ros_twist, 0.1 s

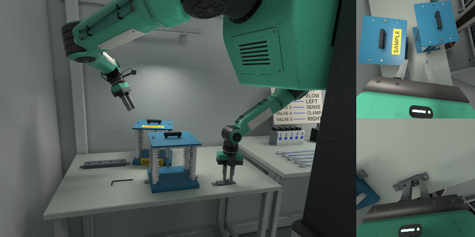R 405 -100 29, 0 0 -100, -37 -93 0, 20. L 693 288 322, -22 -41 -88, -88 47 0, 40. Base. Camera -314 464 499, 90 -38 -22, -38 -92 3

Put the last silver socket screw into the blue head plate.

right_twist: {linear: {x: 0.000, y: 0.000, z: 0.000}, angular: {x: 0.00, y: 0.00, z: 0.00}}
right_gripper: {position: 0.000}
left_twist: {linear: {x: 0.000, y: 0.000, z: 0.000}, angular: {x: 0.00, y: 0.00, z: 0.00}}
left_gripper: {position: 0.040}
cmd_vel: {linear: {x: 0.000, y: 0.000}, angular: {z: 0.00}}
